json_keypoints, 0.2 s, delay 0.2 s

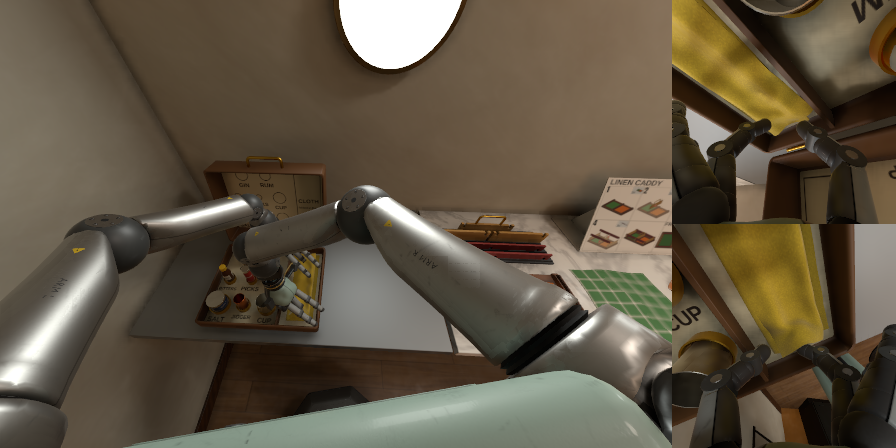R 425 98 49, -16 -13 -98, -44 -88 19, 30, tips 0 -25 145, 23 103 129, 0 23 147, -23 100 132. L 627 64 54, 7 -35 -94, 84 53 -13, 29, tips 0 24 145, 23 -102 129, 0 -22 146, -23 -103 129. Base. Head -8 48. Camera 135 -9 767, 66 -9 -75, -14 -99 0
{"right": {"points": [444.0, 114.1, 166.0, 436.0, 120.3, 43.8, 414.2, 76.6, 53.2], "thumb": [0.0, -24.8, 145.2], "index": [23.0, 103.0, 128.7], "middle": [0.0, 22.6, 146.6], "ring": [-23.0, 99.8, 131.7]}, "left": {"points": [618.1, 105.4, 166.3, 647.0, 76.8, 50.8, 606.1, 51.0, 57.3], "thumb": [0.0, 24.1, 144.7], "index": [23.0, -102.2, 129.0], "middle": [0.0, -22.5, 146.3], "ring": [-23.0, -102.6, 129.2]}, "base": [0.0, 0.0, 0.000], "head": [-0.136, 0.838]}

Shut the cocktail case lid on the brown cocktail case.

{"right": {"points": [444.9, 118.6, 172.0, 436.7, 124.1, 50.0, 415.5, 81.7, 59.1], "thumb": [0.0, -24.1, 145.1], "index": [23.0, 102.0, 129.1], "middle": [0.0, 23.0, 145.9], "ring": [-23.0, 103.2, 128.4]}, "left": {"points": [618.9, 110.1, 172.1, 647.5, 81.5, 56.6, 607.1, 55.9, 63.0], "thumb": [0.0, 23.9, 144.4], "index": [23.0, -102.0, 129.2], "middle": [0.0, -22.4, 146.2], "ring": [-23.0, -101.9, 129.7]}, "base": [0.1, -0.1, 0.000]}
